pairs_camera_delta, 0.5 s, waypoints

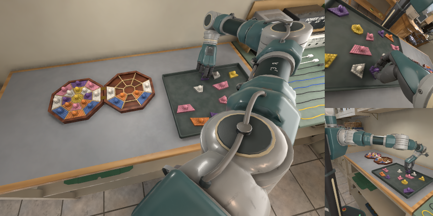R 213 -168 713, -1 54 84, -18 83 -53, 9, tips 15 34 124, 24 59 125, 6 58 125, -10 40 65, -21 39 59. Base. Head -46 57. Camera 1344, 0 -54 -84

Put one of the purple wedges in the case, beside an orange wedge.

position x=+0 y=-5 z=-8 grip=-9 thumb thumb_x=+2 thumb_y=+17 thumb_z=-6 index index_x=-2 index_y=-9 index_z=-3 middle middle_x=+0 middle_y=-8 middle_z=-3 ring ring_x=+0 ring_y=+0 ring_z=-6 little little_x=+1 little_y=+1 little_z=-4 | head pan=+0.1 tilt=+0.0
